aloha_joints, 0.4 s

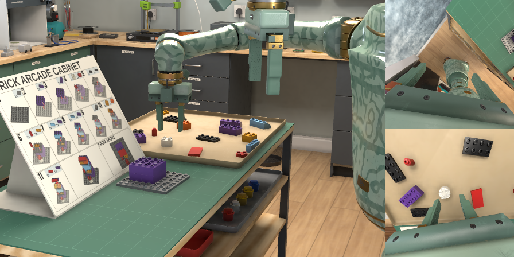R joints 97 62 -96 81 -120 99 99, 529 -435 62, -1 0 -100, -94 35 1, 45. L joints 142 44 -110 104 160 -116 94, 446 216 307, 0 0 -100, 0 -100 0, 110. Torso joints 290. Base. Camera 725 1259 499, -15 -96 -25, -99 15 1
[2.485, 0.766, -1.918, 1.808, 2.796, -2.019, 1.639, 1.00, 1.698, 1.078, -1.674, 1.415, -2.092, 1.733, 1.735, 0.41, 0.290, 0.000, 0.000, 0.000]

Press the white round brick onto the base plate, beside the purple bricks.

[2.485, 0.765, -1.919, 1.807, 2.796, -2.019, 1.639, 1.00, 1.671, 1.061, -1.674, 1.344, -2.084, 1.699, 1.692, 0.41, 0.290, 0.000, 0.000, 0.000]
